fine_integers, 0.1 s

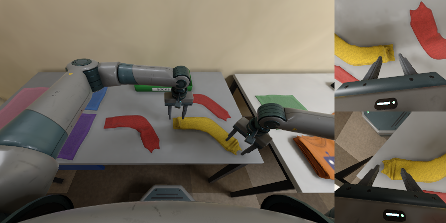R 375 -349 827, 1 1 -100, 81 59 2, 79. L 524 -53 872, 0 0 -100, -3 100 0, 61. Base. Head 0 52. Camera 130 -2 1420, 62 0 -79, 0 -100 0
37540,-34928,82677,14219,27963,262,7941,52411,-5306,87213,-456,31377,36,6060,0,0,0,1,9019

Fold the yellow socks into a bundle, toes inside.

37866,-34668,82666,14309,27811,461,8241,52407,-5302,87216,-448,31380,36,6060,0,15,-1,-1,9015
